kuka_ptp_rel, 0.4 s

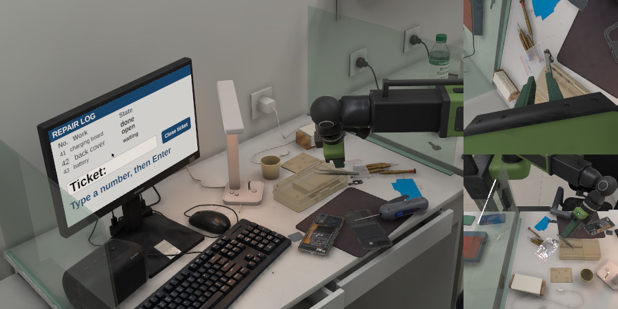R joints 45 128 -35 -99 -1, 378 -530 94, -52 -29 -81, 57 59 -58, 24. Torso joints 561. Camera 1571 524 1010, -54 -68 -49, -76 65 -5

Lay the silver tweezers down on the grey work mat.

PTP_REL {A1 -5.35, A2 -35.3, A3 -14.89, A4 -0.26, A5 2.98}
